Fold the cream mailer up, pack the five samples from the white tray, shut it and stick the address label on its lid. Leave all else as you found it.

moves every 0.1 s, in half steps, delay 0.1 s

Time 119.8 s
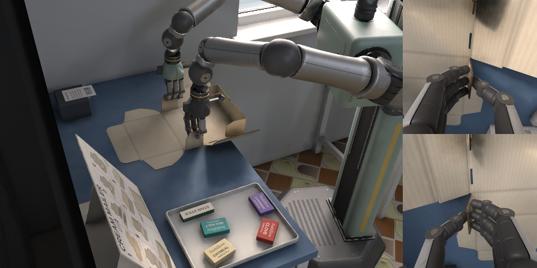C538 R476736607496600498540500408001t500489645i523509647m500507648r477507647e539641650 L499736550495600498541500409001t500510646i523492647m500492647r477492647e553638503

Ri500495500r500499499 Lt500486493i500506497m500506497r500508496
Rt500512495i500496498m500492497r500494497 Lt500476485i500512494m500512494r500513493
Rt500524487i500491495m500486494r500489494 Lt500471481i500515493m500515493r500517492
Rt500532480i500487492m500482491r500484492 Lt500473482r500516492
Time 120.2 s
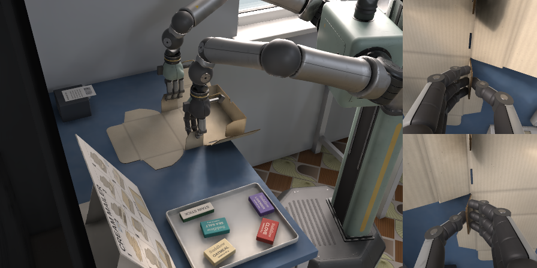C538 R476736607496600498540500408000t500490645i523506646m500506647r477505647e539641650 L499737550495600498540500409000t500508644i523493646m500493646r477493646e553638503

Rt500530481 L502498499t500473483i500515493m500515493r500517492
Rt500529482
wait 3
L504496498
hold
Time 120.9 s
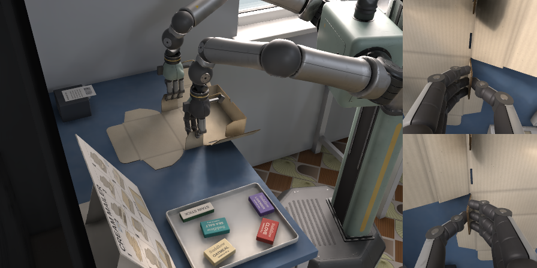C538 R476736607496600498540500409000t500491644i523506645m500506646r477505646e539641650 L499737550495600498540500409000t500508644i523493646m500493646r477493646e553638503

hold
hold
B503501500
B511505500
